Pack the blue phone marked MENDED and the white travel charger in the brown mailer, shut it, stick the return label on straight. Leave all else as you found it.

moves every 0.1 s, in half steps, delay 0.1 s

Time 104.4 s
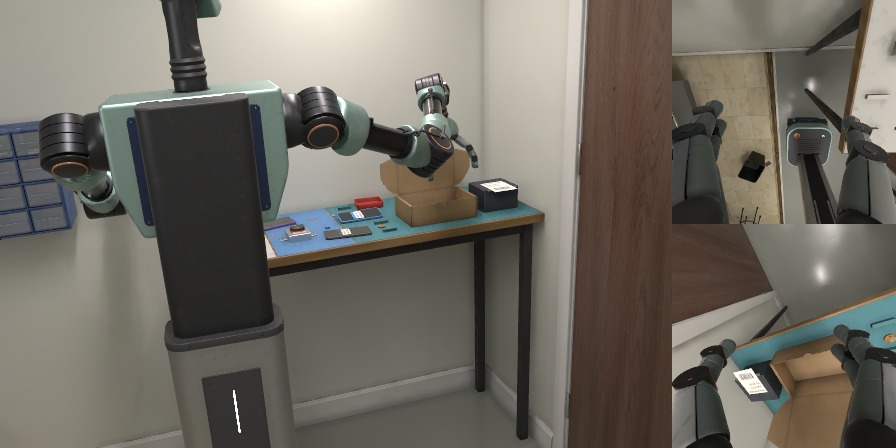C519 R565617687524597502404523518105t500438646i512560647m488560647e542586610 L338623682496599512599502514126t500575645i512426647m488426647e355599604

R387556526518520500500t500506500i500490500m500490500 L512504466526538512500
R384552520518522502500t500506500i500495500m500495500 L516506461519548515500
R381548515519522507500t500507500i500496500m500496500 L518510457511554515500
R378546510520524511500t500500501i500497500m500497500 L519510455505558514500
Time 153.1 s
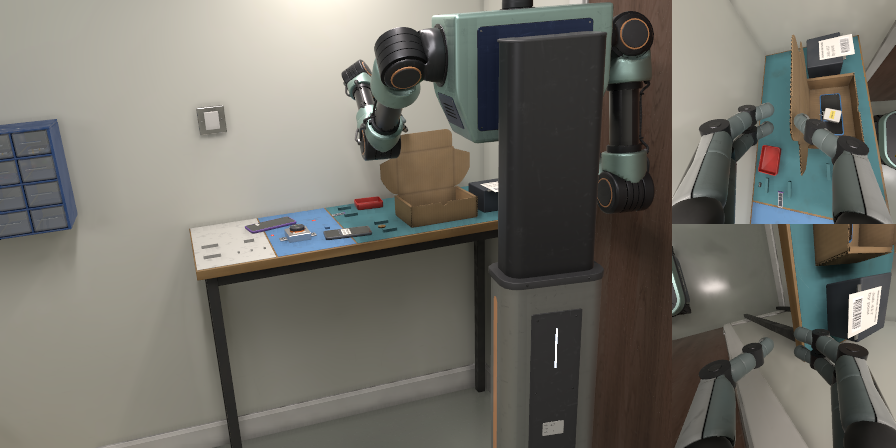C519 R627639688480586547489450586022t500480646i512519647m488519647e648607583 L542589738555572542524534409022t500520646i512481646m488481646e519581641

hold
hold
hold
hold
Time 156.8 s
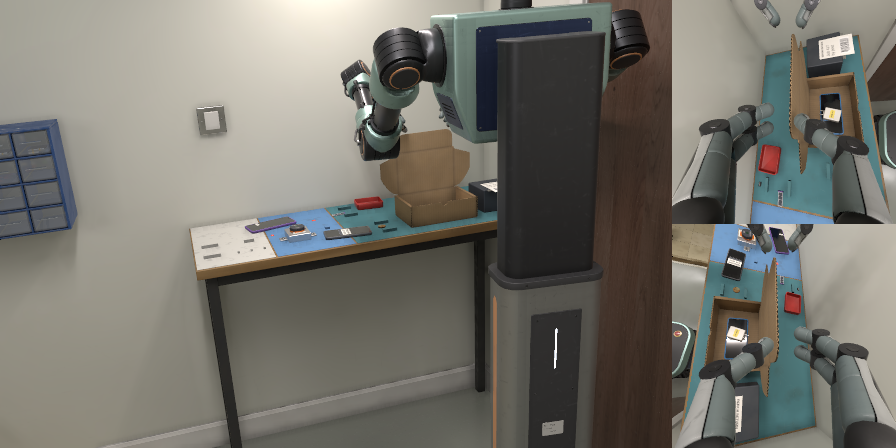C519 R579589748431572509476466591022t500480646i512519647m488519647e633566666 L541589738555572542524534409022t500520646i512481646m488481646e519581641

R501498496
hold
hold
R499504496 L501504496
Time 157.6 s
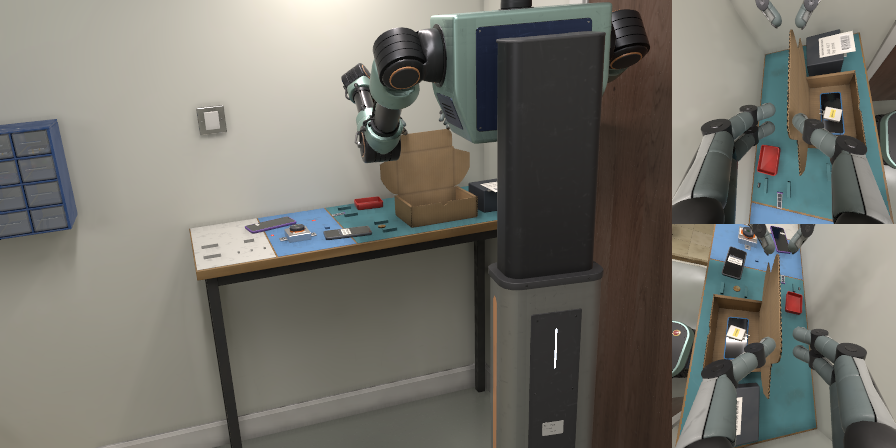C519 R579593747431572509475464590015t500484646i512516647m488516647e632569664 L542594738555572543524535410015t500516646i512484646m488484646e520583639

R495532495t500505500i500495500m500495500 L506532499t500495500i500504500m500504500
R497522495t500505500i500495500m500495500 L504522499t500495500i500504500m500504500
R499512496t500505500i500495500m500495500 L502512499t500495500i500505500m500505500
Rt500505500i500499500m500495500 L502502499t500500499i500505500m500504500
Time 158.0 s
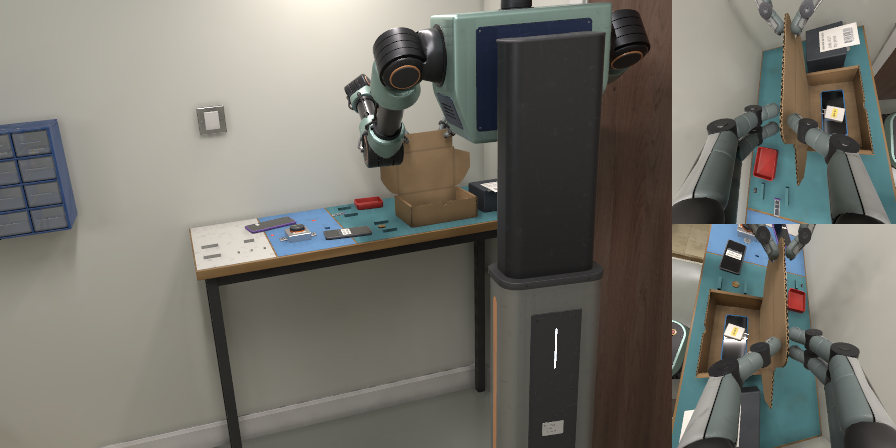C519 R578600747431572510475464590005t500489646i512512647m488510647e632570663 L543600738555571543524536410006t500511646i512488646m488488646e521585638

Rt500505500m500495500 Lt500501500i500505500m500505500
Rt500503499i500494498m500498499 Li500499500m500505500
Rt500506496i500490496m500496497 Lm500505500
Rt500506496m500496497 L501500496t500497499i500504499m500501499
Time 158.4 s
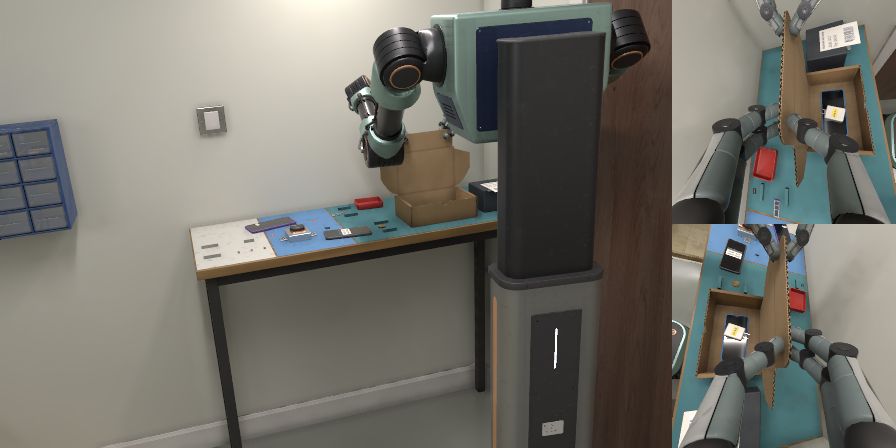C519 R578600747431572510475464590001t500492646i512512647m488507647e632570663 L543600738555571543524536410003t500512646i512489647m488493647e521585638

R502498492504500501500 L502498490502500500500t500493497i500508497m500502498
R506498483508502502500t500509496i500490496m500495498 L504498482506500501500t500492497m500503498
R509502471514502503500t500510496m500494498 L508500473514500503500
R511504462517500506500t500511495i500489496 L511502464519502507500i500507497m500504498
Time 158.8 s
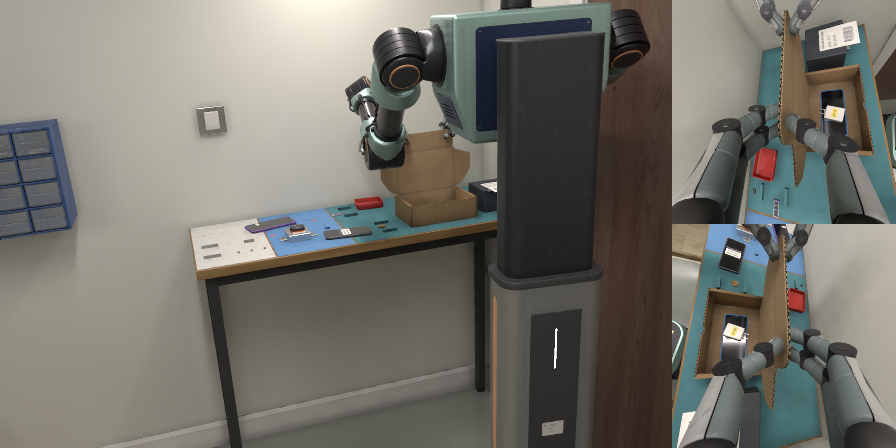C519 R578600745430571513477461589000t500492645i512510647m488506646e632577659 L544600736555570545524539411000t500510645i512491647m488494646e522589634

R512506458521500507500m500493497 L512506460521502507500i500508497
R511508462525500506500 L511508464523500506500t500493497m500505498
R510512467529500507500 L507512469529500507500m500504498
R507514471531500509500 L507514473531500507500t500492496i500508497m500505498
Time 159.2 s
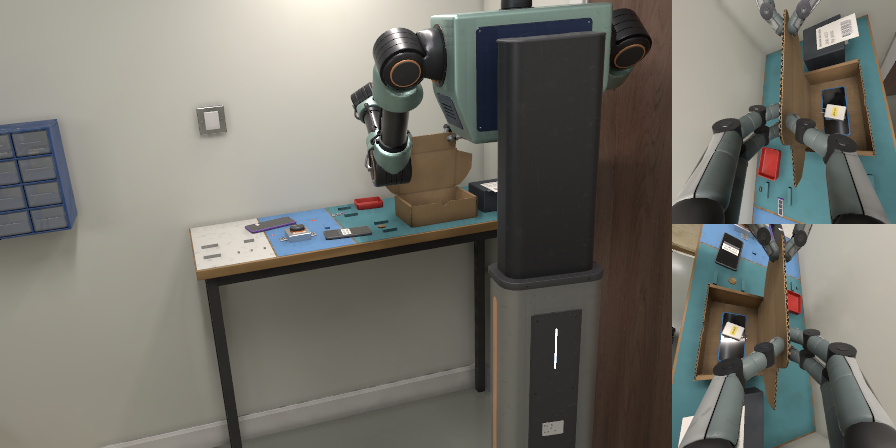C519 R580601738428564524479446581000t500493645i512510647m488506646e634589647 L546601729552564556522554419000t500509645i512491646m488495645e525597622

R506518475533500510500 L506518477533500510500t500491496i500509497m500506498
R505520479533498508500 L505520479533500510500
R504524482533498508500 L504524482533500510500
R503530486533500508500 L503530486533500508500t500493497i500511496
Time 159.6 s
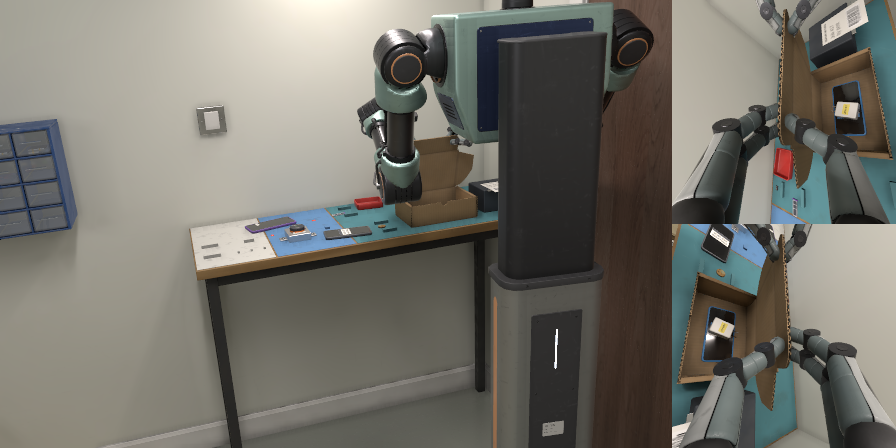C519 R581603733424554537482429568000t500493645i512510647m488506646e636596637 L547603724548554569518571432000t500508644i512491647m488495646e528602612

R503534488533500508500 L502534490533500510500
R502536492533500508500 L502538492533500510500
R501536496533500510500 L501538496533500510500i500509496m500509496
R500536500533500510500t500509496i500491497m500489496 L500540500533500508500
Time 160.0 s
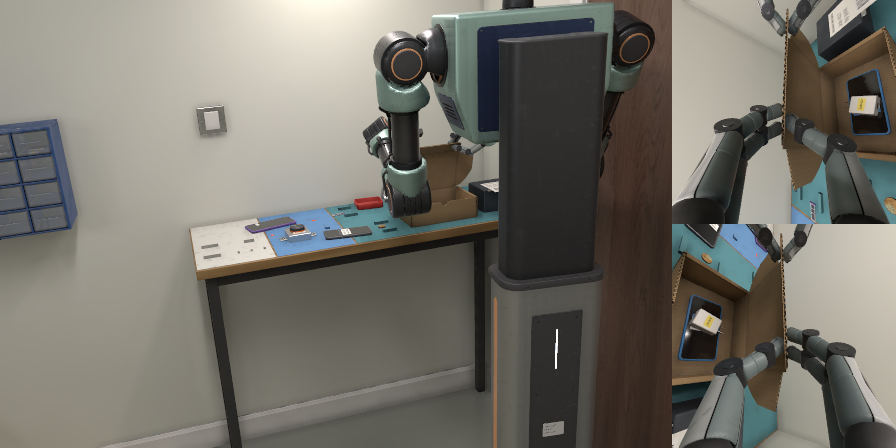C519 R582608730421537549488412546000t500493645i512508646m488509646e639603624 L548608722545536581512588454000t500508644i512493646m488492647e532607597

R497538503535500508500 L500540502533500508500
R496536507535500508500i500494498m500490497 L499540506533500510500i500505498m500509497
R495536511533500510500 L497540512533502510500
R494536515531500509500 L497542514531502507500
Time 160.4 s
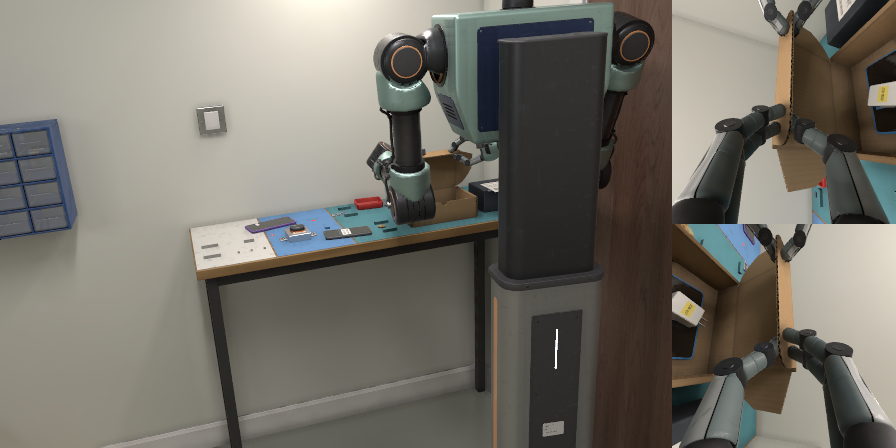C519 R582614731419517556494403522000t500492646i512506646m488511647e640604620 L548613722543517588506597478000t500509645i512494646m488489647e532608593

R494534515527500507500i500497498m500488496 L496538516527500507500
R495530513523500506500 L497534514521500507500
R497524503516500504500 L499528504513500505500
R500518490506498501500 L502524492506500501500t500494497i500504498m500516494
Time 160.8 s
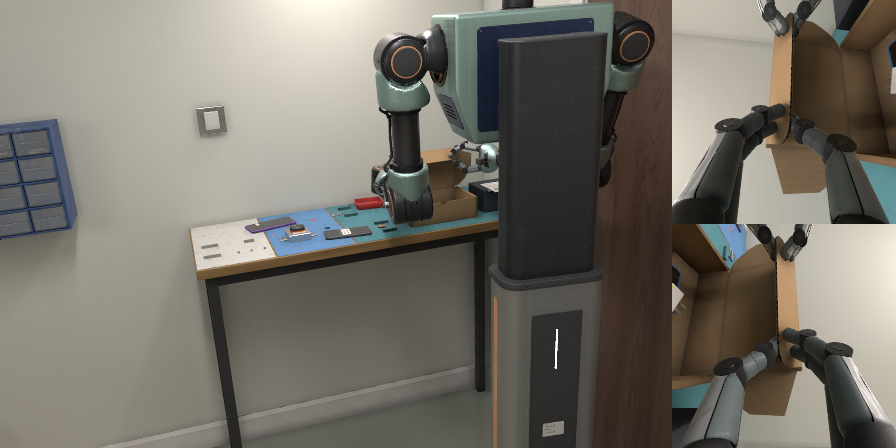C519 R581618734419501558500400501001t500492646i512506646m488514648e640604623 L547617725543501590500600499002t500508645i512493646m488485648e531607594

R507518471 L508522473498502500500
R511518453494496499500i500498499m500484494 L513522456
R514524442 L515526444492504500500
R514526440492494498500 L516530442492506498500
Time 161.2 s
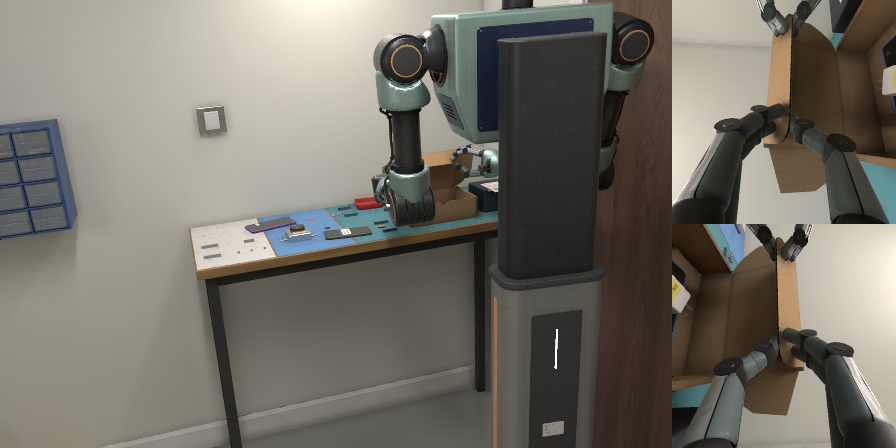C519 R583620727418500557500400500002t500492646i512506646m488515648e642606615 L549620718543499590500600501003t500508645i512493646m488484649e533608586

R514530442 L515534444
R513534444494494499500 L515538446494504499500
R513536446494496499500 L514540448494504499500
R512536449i500499500m500484494 L514540450494504499500m500517493
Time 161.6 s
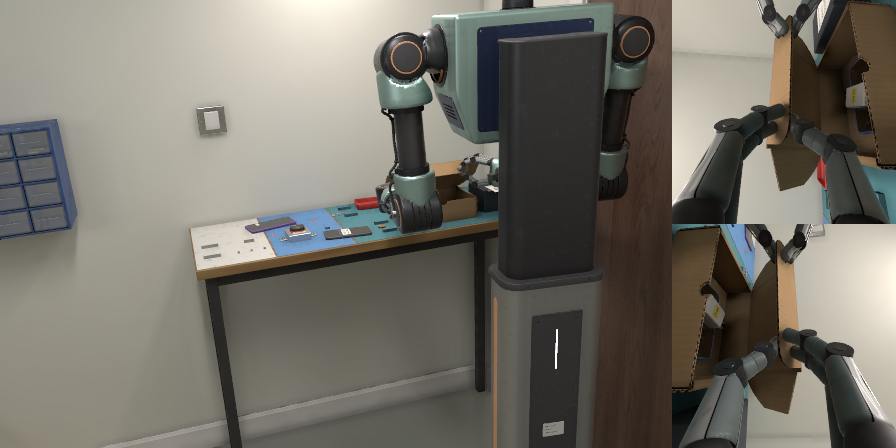C519 R587626715416503555499400503000t500492646i512506645m488512647e645608604 L552626706546502589501600497001t500508645i512493646m488487648e534608576

R511540455496498501500m500483493 L513544454m500519491
R509542461496496501500 L510548459496502499500
R507540469496498499500 L507546469
R505534479 L505538479496502499500m500516493
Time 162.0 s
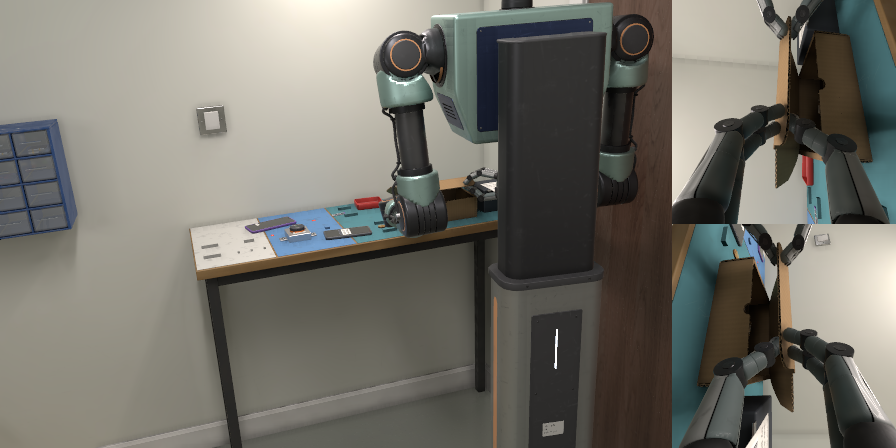C519 R589635706416504553499400506000t500492645i512507646m488510647e647608599 L554634697547504588501600495000t500509644i512493646m488490646e535607571

R500516490498500500500 L503520488494500499500
R499498498496500499500 L501502496494500499500
R499474506492500498500 L499478504493500496500
R495458511488500497500t500508496m500489496 L498464510489500495500t500495498i500503499m500512495
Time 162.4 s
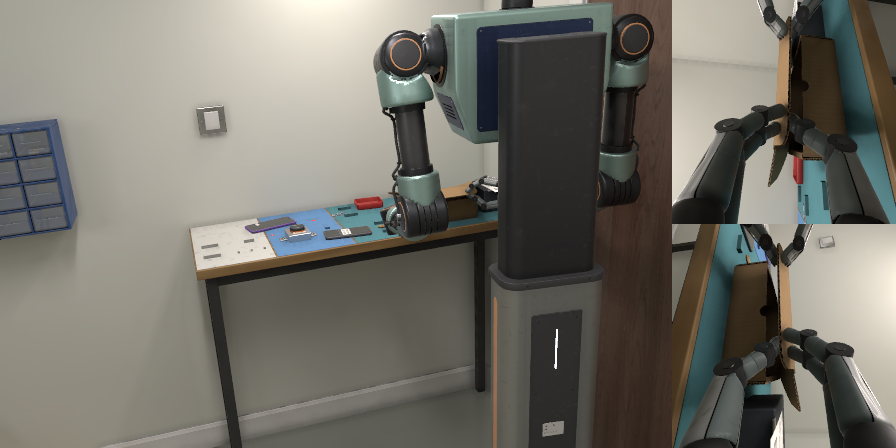C519 R589638704416505554498400507000t500492645i512507646m488510647e647608598 L554637696547506588501600493000t500509645i512494646m488491647e535607570

R493448519486500497500t500503499i500499500m500496499 L496454518486500497500t500498500i500501500m500504499
R492446523486500497500t500499500i500501500m500501500 L494452523486500497500t500501500i500499500m500499500
R492452525488502497500t500498500i500502500m500503500 L492456525486498497500t500502500i500498500m500498500
R492458525491504496500t500497500i500504500m500504500 L492460525486496497500t500504500i500497500m500497500
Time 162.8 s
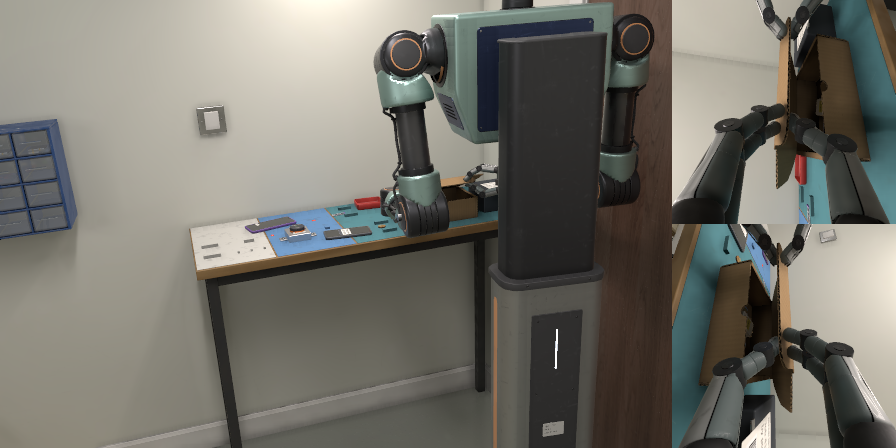C519 R588629708416512553496401516001t500491646i512507646m488510647e647608599 L554628699548512587504599485001t500509645i512493646m488489647e536607571

R492460523491504496500t500497500i500505500m500505500 L494462525488496497500t500505500i500496500m500497500
R493464521490504498500t500489499i500511500m500509499 L494466523490496498500t500509500i500489500m500492499
R493472519490504498500m500507500 L495470519492496498500t500508500m500491498
R496478516493504496500t500493500i500508501 L496476516492496498500m500493499
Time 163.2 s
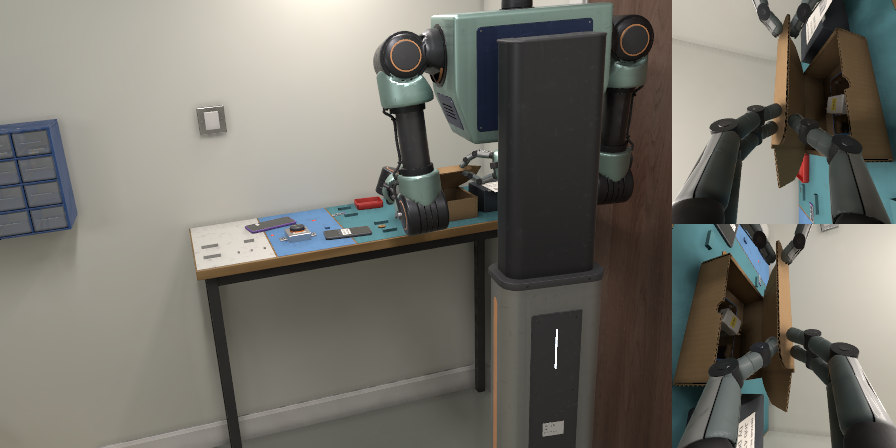C519 R587620714418518554494403524015t500484646i512514646m488517646e644608604 L552621705545519587506597476015t500516645i512486646m488483647e537608576

R504484511495506497500 L492482508494496501500m500498500
R512486509495508497500 L483486502494492501500
R529490509494514492500 L468490495491486502500t500501501
R542492512492520490500 L455492489489480504500
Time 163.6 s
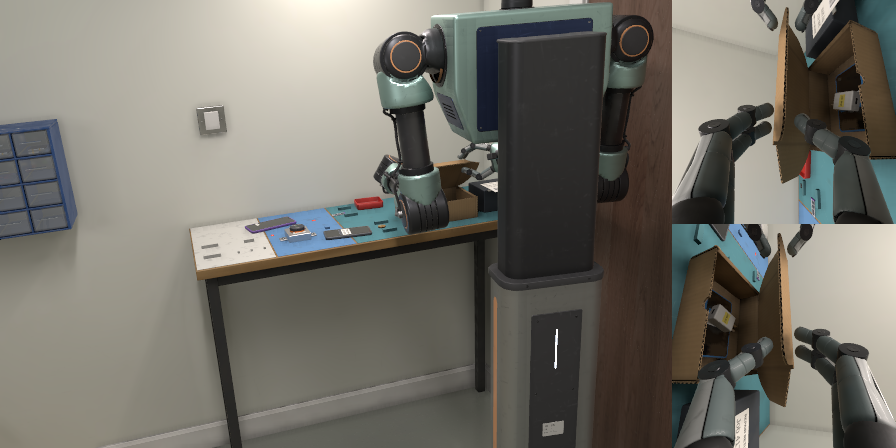C519 R588617717421523557493405529024t500479646i512520647m488520647e644608604 L549617707541524588508595471023t500520645i512481646m488479646e537608576

R548494514490522489500 L449492488486478505500
R545494519487522493500 L452494493483478502500
R531496526479518495500 L461496507479480495500
R513496532472516497500 L472496522476484488500
